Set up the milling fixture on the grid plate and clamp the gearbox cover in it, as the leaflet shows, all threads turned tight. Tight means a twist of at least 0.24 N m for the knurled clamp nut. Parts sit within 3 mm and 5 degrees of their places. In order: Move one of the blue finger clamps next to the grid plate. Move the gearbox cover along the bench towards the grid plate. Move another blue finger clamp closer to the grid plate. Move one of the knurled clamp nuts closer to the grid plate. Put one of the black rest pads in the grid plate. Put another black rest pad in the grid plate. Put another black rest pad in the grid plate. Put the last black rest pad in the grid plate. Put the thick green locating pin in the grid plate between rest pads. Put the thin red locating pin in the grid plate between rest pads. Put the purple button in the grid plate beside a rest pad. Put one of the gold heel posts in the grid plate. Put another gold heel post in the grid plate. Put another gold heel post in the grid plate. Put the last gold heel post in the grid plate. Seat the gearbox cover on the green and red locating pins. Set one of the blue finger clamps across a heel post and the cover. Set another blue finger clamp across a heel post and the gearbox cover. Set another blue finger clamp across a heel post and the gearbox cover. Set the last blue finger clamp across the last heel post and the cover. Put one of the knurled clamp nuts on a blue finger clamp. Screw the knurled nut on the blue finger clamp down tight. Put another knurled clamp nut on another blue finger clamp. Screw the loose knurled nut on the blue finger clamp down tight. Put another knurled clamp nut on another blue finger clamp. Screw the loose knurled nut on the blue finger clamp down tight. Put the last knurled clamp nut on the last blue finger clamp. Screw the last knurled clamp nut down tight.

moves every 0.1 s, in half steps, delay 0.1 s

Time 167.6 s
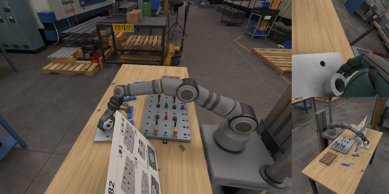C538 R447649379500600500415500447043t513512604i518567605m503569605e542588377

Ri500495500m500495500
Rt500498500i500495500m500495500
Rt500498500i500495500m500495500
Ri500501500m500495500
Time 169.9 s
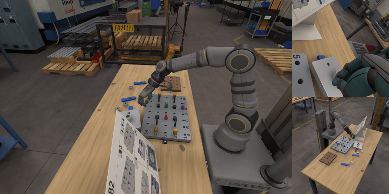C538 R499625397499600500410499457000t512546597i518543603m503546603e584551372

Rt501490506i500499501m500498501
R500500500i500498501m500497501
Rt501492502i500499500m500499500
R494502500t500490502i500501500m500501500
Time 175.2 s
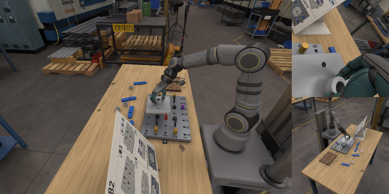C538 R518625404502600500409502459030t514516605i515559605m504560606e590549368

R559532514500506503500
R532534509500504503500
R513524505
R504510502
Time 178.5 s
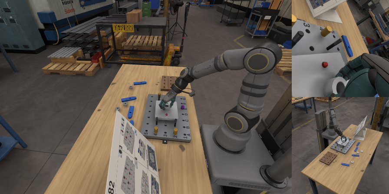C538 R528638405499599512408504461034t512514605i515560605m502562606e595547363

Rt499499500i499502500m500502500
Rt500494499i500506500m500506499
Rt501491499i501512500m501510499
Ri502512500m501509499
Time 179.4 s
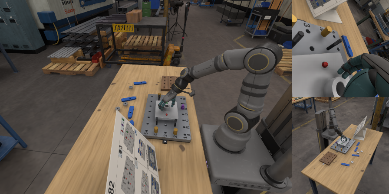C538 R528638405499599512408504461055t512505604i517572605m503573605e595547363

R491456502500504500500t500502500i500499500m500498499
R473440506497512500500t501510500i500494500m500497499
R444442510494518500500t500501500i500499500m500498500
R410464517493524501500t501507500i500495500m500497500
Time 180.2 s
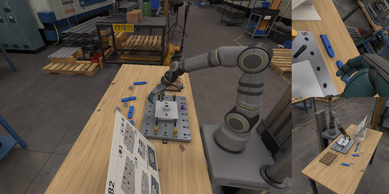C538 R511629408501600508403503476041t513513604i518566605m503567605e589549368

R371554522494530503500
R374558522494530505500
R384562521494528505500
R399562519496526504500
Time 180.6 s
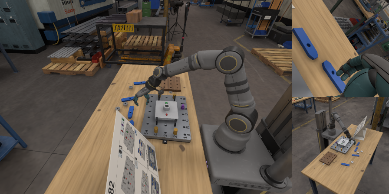C538 R490637412502600503400502493043t513512604i518567605m503568606e575556378

R421558515497522503500
R449552509497516503500
R473540506
R490524504
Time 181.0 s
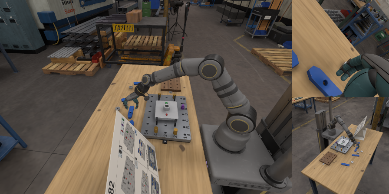C538 R475647414500600500400500506043t513512604i518567605m503568606e563564382

hold
hold
R500500500
hold
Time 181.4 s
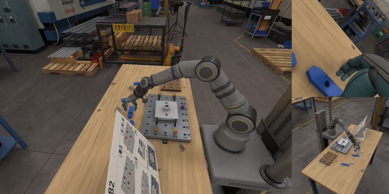C538 R474650414500600500400500508043t513512604i518567605m503568606e561566383

R500500500
R500508500500502500500
R500516500
R500522500
R499522501
R500516500
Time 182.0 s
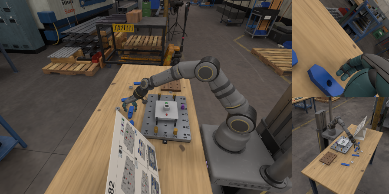C538 R474652414500600500400500509043t513512604i518567605m503568606e561567383

hold
hold
Rt500502500i500498500m500497499
Rt500505500i500495500m500494499
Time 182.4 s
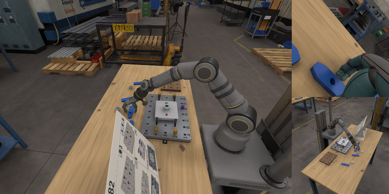C538 R474654414500600500400500509043t513512604i518567605m503567606e560568384

Rm500495500
Rt500505500i500495500m500495500
Rt500504500i500496500m500496500
Rt500504500i500496500m500495500
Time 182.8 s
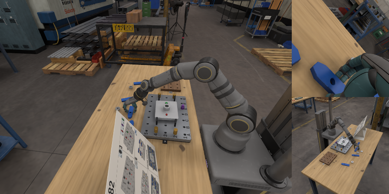C538 R474654414500600500400500509032t513517604i518561605m503561605e560568384

Rt500504500i500496500m500495500
Rt500504500i500496500m500495500
Rt500499500i500498500m500501500
Rt500504499i500498499m500499499
Rt501510498i500495499m500497499
Rt501515496i500493498m500495498
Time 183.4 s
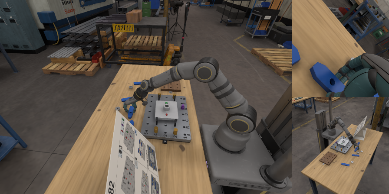C538 R474654414500600500400500509025t513519604i518557605m503558605e560568384

R500498500t501513497
R504484502t501513497i499492498m500495499
R514466506
R539446519500502500500
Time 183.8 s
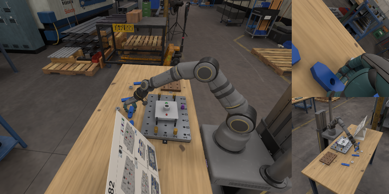C538 R474652415500600500400500509023t513521604i517557605m503557605e561567384

R565432530i500492498
R590430543
R605432548500502500500
R612438552500504500500
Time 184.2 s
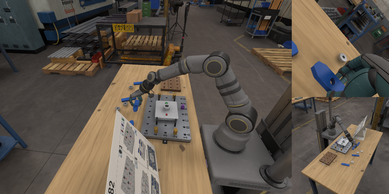C538 R485643420499600500400499510023t513521604i518557605m503557606e568561383

R615442552
R616448554
R615452552499502499500
R605464548
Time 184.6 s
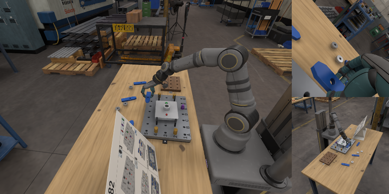C538 R504633428499600500401499511023t513521604i518557605m503557606e581554380

R591478541499502499500
R565502530
R539518519501502499500
R518520508
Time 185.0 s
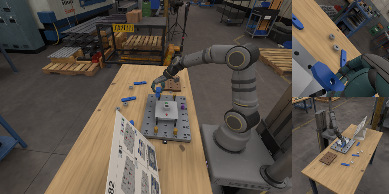C538 R519631435499600500401499512023t513521604i518557605m503557606e587551378

R506512503
hold
Rt500513497m501494498
hold
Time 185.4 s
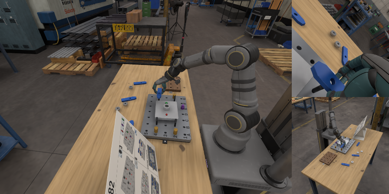C538 R519633436500600501401500513023t513521604i518557605m503557606e587552378

hold
R500500500
R500504500
R500510500
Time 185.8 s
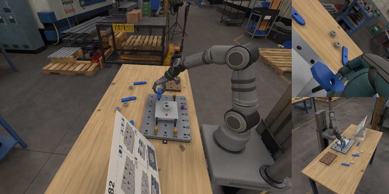C538 R519633436500600501401500513023t513521604i518557605m504557606e587552378

R500512500
R500514500
R500514500
R500514500500498500500
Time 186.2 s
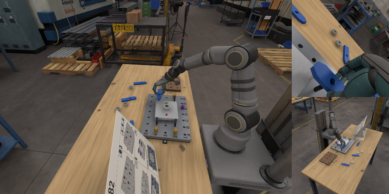C538 R520636436500600501401500513023t513521604i518557605m504557606e587552379

R499512501
R499512501
R499512501
R499512499
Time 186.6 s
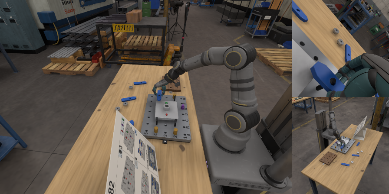C538 R520638436500600501401500512023t513521604i518557605m504557606e587553381

R499512499t500507498i500496499m500497499
Rt500501500i500499500m500499500
R500504500t500499500i500501500m500501500
Rt500499500i500502500m500502500
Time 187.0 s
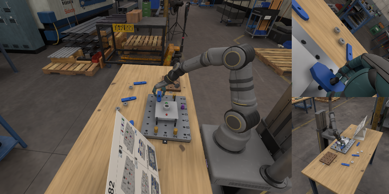C538 R519640436500600501401500512025t513520605i518557605m504557606e586553381

Rt500499500i500503500m500503500
Rt500498500i500503500m500503500
Rt500493500i500508500m500508500
Rt500493500
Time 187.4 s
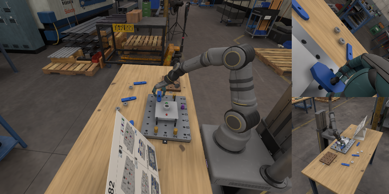C538 R520640436500600501401500512030t513518605i518561605m504561606e586553382

hold
hold
hold
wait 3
R499484501500502500500
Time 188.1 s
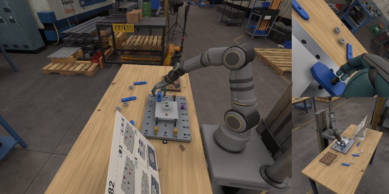C538 R520640436500600501401500512043t513512605i518567605m504567606e586553382

R496466501500508500500
R481448503500520500500
R466444507500532500500
R444454513500542500500
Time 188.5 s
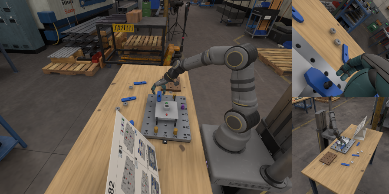C538 R518634436500600501402500518043t513512605i518567605m504567606e587552379

R427470515500546500500
R414488518500548500500
R408502518500548500500
R410514520499550501500
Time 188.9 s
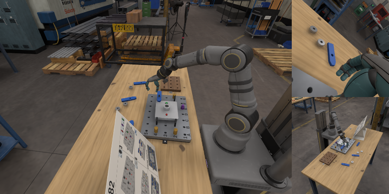C538 R507630439501600500410501543043t513512605i518567605m504567606e582553377

R410520520500550503500
R411526518501550501500
R411528518501548501500
R414530518501548501500
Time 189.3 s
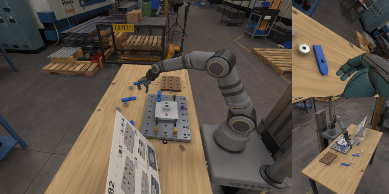C538 R492633442500600500425501567043t513512605i518567605m504567606e569558377

R415532520501550501500
R417538519500550500500
R418542517500550500500
R427548515501546501500
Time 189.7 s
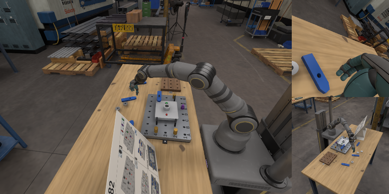C538 R478639445500600499447501585043t513512605i518567605m504567606e553570375

R437552511501544501500
R457552506501534501500
R476544503501524501500
R490528501
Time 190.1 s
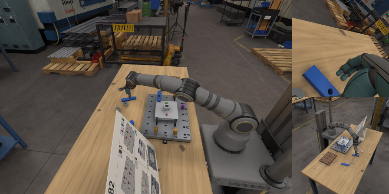C538 R468647447500600500468500595043t513512605i518567605m504567606e542588377

hold
R500504500500502500500
hold
hold
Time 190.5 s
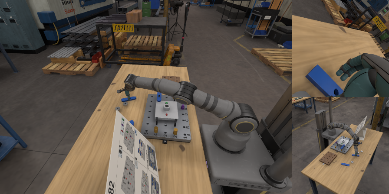C538 R467650447500600500472500596043t513512605i518567605m504567606e541592378

hold
R501506501
R500516503
R500522503
R500522503
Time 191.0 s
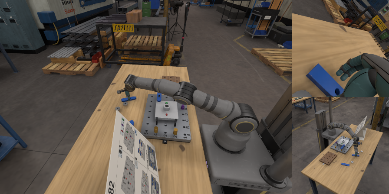C538 R467652447500600500472500596043t513512605i518567605m504567606e541594378

R501514501
hold
hold
Rt500503500i500497500m500497500
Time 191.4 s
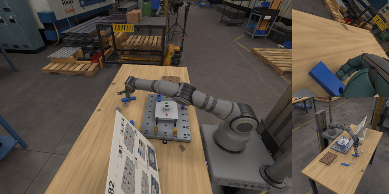C538 R467654447500600500472500596043t513512605i518567605m504567606e540594378

Rt500506500i500495500m500494500
Ri500495500
Rt500505500i500495500m500494500
Rt500504500i500495500m500494500
Rt500504500i500495500m500494500
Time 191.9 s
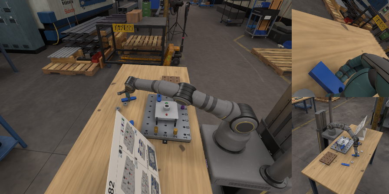C538 R467654447500600500472500596030t513518605i518561605m504560606e540594378

Rt500504500i500495500m500494500
Rt499500500i500495500m500499500
Rt500503499i500499500m500498499
Rt500509498i500497499m500497498
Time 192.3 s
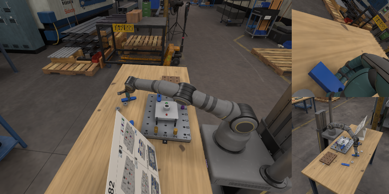C538 R467654447500600500472500596026t513518605i518557606m504557606e540594378

Rt501515496i500494498m500495498
Rt501515496i499493498
R500498500i499492498m500494499
R501486501500506500500m500494498
R503470500500512500500i500492498
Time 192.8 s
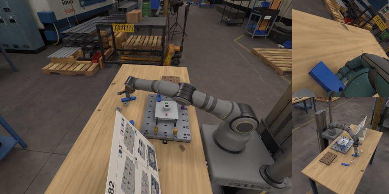C538 R467654447500600500472500596023t513521604i517556605m504557605e540594378

R513450499500526500500
R523438495500536500500
R539434492500544500500
R550438490500548500500
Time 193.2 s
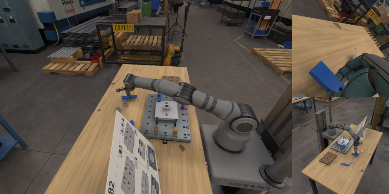C538 R469648447500600500484500599023t513521604i518556605m504556606e541594378

R562446487500550500500
R570454488500552500500
R573460485500552500500
R576466485500552500500
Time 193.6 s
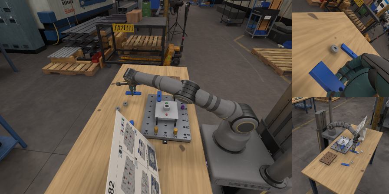C538 R478639445500600500512500599023t513521604i518556605m504556606e541587373

R576470485500552500500
R577474487500552497500
R579476485500550497500
R579480485499550499500
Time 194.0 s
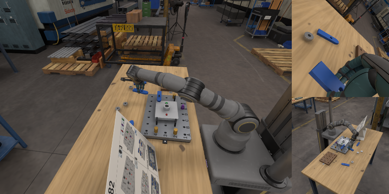C538 R490634443499600500541500591023t513521604i518556605m504556606e543581368

R579480485500550500500
R579480485500552500500
R579480485500552500500
R579478485499552499500
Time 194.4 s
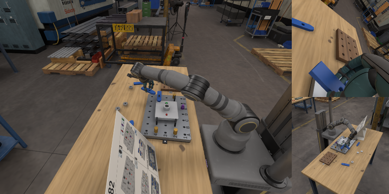C538 R505630440499600500568500573023t513521604i518556605m504556606e546576364

R579480485499550499500
R579480485499550499500e511484488
R579482485500550500500
R579482485500552500500
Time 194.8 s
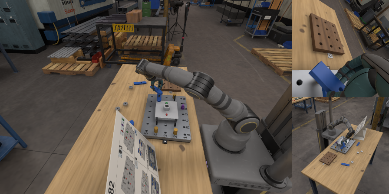C538 R518627438500600500587500550023t513521604i518556605m504556606e548573362

R580486484499550499500
R580490484499550499500
R580496484499550499500
R577504487500550500500
